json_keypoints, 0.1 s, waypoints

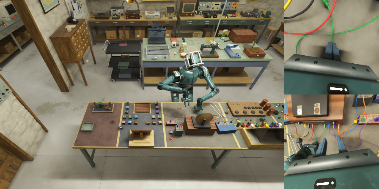R 482 -222 1052, 44 14 -89, -1 -99 -16, 31. L 476 -11 815, 31 -8 -95, -26 -97 0, 2. Base. Camera 1552 -1057 2500, -69 16 -71, 25 97 -2
{"right": {"points": [428.8, -238.8, 1157.9, 481.8, -196.3, 1055.7, 481.5, -247.1, 1047.3]}, "left": {"points": [439.2, -1.7, 928.4, 473.1, -22.2, 814.5, 478.8, -0.8, 814.5]}, "base": [0.0, 0.0, 0.000]}

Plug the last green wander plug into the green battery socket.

{"right": {"points": [428.6, -238.9, 1157.7, 481.1, -196.2, 1055.4, 481.3, -246.3, 1047.1]}, "left": {"points": [417.3, -6.2, 938.3, 451.6, -26.0, 824.6, 456.6, -6.6, 824.5]}, "base": [0.4, -0.2, 0.000]}
